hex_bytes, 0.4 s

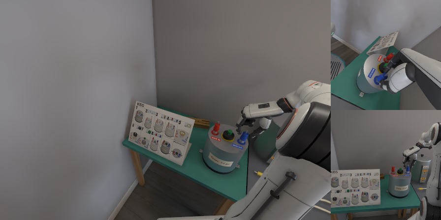R 406 506 458, -2 100 -1, -89 -1 46, 17, tips 21 39 176, 21 91 178, 9 64 90, -14 60 80, -32 59 73. Base. Camera 787, 0 61 79, 100 0 0

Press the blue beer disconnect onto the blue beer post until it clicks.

800800800800800800C0180C7A180080786E8007F47DC88F7F57F18598187D8877800800800
